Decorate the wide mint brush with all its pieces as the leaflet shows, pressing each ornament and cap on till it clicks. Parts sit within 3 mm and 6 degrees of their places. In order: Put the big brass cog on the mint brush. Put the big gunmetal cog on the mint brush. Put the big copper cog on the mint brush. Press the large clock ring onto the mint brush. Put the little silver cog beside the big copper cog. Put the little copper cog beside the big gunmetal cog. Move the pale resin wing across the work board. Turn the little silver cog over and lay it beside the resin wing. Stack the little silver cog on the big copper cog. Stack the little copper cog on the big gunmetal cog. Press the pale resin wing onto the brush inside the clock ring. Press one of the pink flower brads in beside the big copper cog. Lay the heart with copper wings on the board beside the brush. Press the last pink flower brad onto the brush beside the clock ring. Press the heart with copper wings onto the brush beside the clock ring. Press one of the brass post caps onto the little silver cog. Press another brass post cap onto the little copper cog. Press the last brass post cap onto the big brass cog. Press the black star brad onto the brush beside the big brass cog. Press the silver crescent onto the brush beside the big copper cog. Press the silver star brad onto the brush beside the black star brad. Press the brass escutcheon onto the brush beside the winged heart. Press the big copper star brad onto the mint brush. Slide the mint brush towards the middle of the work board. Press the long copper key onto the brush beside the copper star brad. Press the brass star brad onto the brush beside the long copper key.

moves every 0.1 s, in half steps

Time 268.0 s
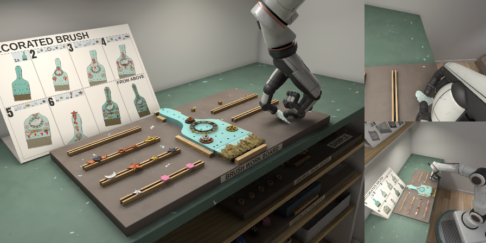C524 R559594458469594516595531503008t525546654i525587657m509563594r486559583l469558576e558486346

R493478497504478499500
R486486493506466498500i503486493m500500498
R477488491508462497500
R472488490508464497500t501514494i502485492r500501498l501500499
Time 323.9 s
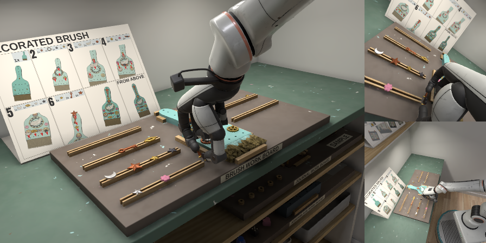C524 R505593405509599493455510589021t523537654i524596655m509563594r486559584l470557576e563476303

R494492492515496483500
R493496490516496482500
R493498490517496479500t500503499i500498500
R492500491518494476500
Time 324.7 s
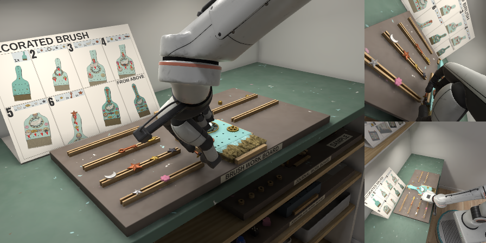C524 R503592403540589521451502587021t524537654i524596656m509563594r486559584l470557576e563476305

R493506493522494473500
R493506493522494473500
R494506495521494474500
R495506493521494474500
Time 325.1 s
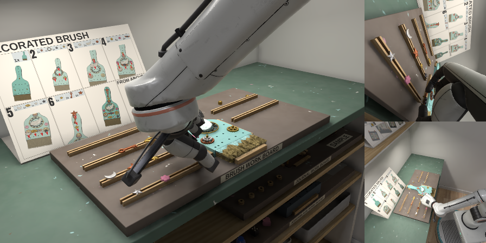C524 R502592402555575537447497585021t524537654i524596656m509563594r486559584l470557576e556476310

R495508493521494471500
R495508493520494472500
R495508493519494475500
R498506494515496480500
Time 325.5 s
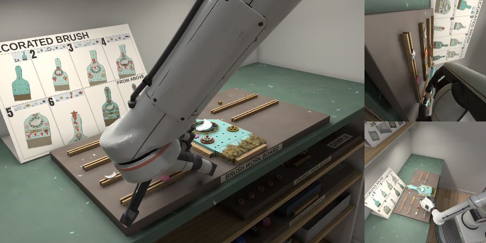C524 R502592401566556550442495581021t524537655i524596656m509563594r486559584l470557576e545478314

R499506496512496485500
R500504500508498490500
hold
hold
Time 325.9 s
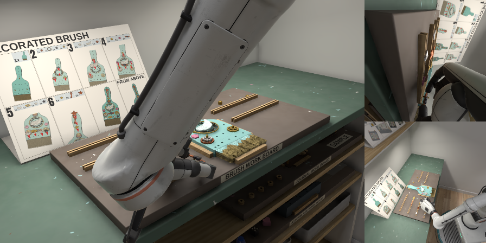C524 R501593401569548555441494580021t524537655i524596656m509563594r486559584l470557576e539479316

hold
R502498499
hold
R499502498
R498506497
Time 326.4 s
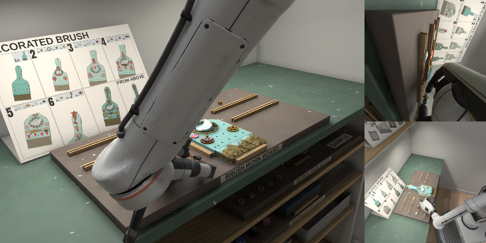C524 R501593401569548554441494580021t524537655i524596656m509563594r486559584l470557576e539479316

R498506497
R496506498
R496506498
R498504497
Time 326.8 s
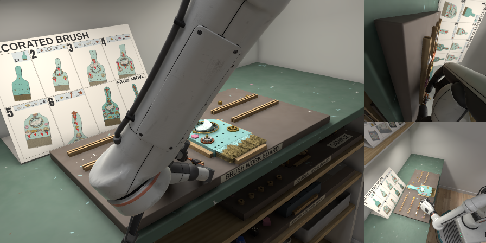C524 R500595400569548554441495580021t524537654i524596656m509563594r486559584l470557576e537480316

R499502498
Rt500502499
Rt500501500i500499500
R502500499t500499500i500501500
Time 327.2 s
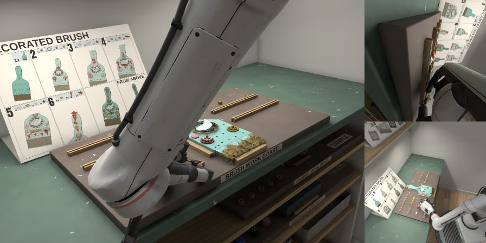C524 R500595400569548554441495580021t523537655i524596656m509563594r486559584l470557576e536480316

Ri500502500
Rt500497500i500503500
Rt500497500i500503500
Rt499496500i499503500m500500501r500500501l500500501
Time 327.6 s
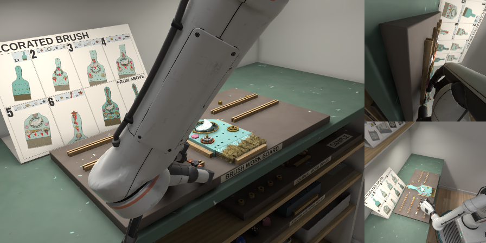C524 R500595400569548554441495580025t523535655i524599656m509563594r486559584l470557576e536480316

Rt500498500m500499506r500499503l500499502
Rm500499508r499501505
Rm500500508r499501505l500500502
Rm500500505r500501504l500500502
